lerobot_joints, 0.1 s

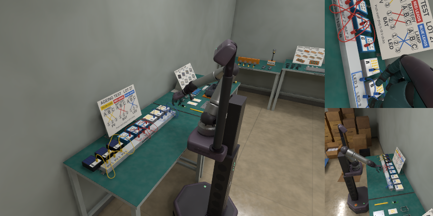R joints 111 27 79 123 17 25 -101, 418 -194 227, 26 -28 -92, 77 64 2, 13, tips 15 27 124, 15 66 125, 6 44 74, -10 40 67, -21 39 60. Torso joints 687. Base. Camera -325 1212 1040, 47 -75 -47, -85 -53 0
{"j1.pos": 111.4, "j2.pos": 27.3, "j3.pos": 79.5, "j4.pos": 122.6, "j5.pos": 17.1, "j6.pos": 24.6, "j7.pos": -101.4, "grip.pos": 13, "thumb_x.pos": 14.9, "thumb_y.pos": 27.3, "thumb_z.pos": 124.1, "index_x.pos": 15.4, "index_y.pos": 66.1, "index_z.pos": 125.2, "middle_x.pos": 6.2, "middle_y.pos": 43.7, "middle_z.pos": 74.3, "ring_x.pos": -9.6, "ring_y.pos": 40.0, "ring_z.pos": 66.6, "little_x.pos": -21.1, "little_y.pos": 38.9, "little_z.pos": 59.8, "t1.pos": 687.1, "forward.pos": 0.0, "left.pos": 0.0, "turn_left.pos": 0.0}

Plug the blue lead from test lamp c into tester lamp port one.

{"j1.pos": 112.4, "j2.pos": 26.8, "j3.pos": 79.8, "j4.pos": 123.0, "j5.pos": 18.1, "j6.pos": 25.1, "j7.pos": -102.5, "grip.pos": 13, "thumb_x.pos": 15.2, "thumb_y.pos": 26.8, "thumb_z.pos": 124.4, "index_x.pos": 14.6, "index_y.pos": 66.7, "index_z.pos": 125.3, "middle_x.pos": 6.1, "middle_y.pos": 43.4, "middle_z.pos": 74.3, "ring_x.pos": -9.7, "ring_y.pos": 39.9, "ring_z.pos": 66.6, "little_x.pos": -20.2, "little_y.pos": 39.3, "little_z.pos": 59.4, "t1.pos": 686.6, "forward.pos": 0.0, "left.pos": 0.0, "turn_left.pos": 0.0}
